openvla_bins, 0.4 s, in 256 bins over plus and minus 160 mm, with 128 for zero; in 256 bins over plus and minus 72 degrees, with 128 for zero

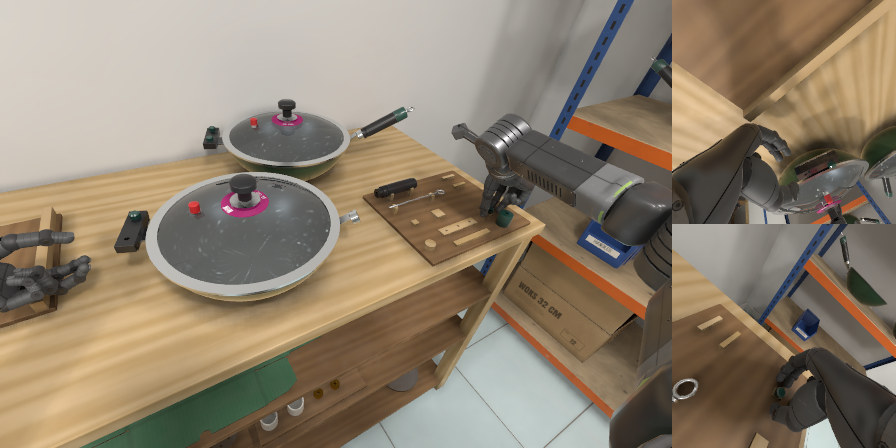R 355 -36 759, -7 77 63, 82 -32 48, 30, tips 15 25 125, 24 70 126, 6 69 125, -10 40 66, -21 39 59. L -382 42 478, 86 -28 42, 7 -77 -64, 38, tips 15 -20 124, 24 -73 126, 6 -74 125, -10 -40 66, -22 -40 59. Base. Head -30 33. Camera 460, 7 -77 -64

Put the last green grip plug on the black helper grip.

128 128 128 128 128 128 49 128 133 128 128 123 128 128 124 128 128 128 128 128 128 128 128 128 128 128 128 128 101 128 128 128 128 128 128 128 128 128 128 128 128 128 128 128 128 128 128 128 128
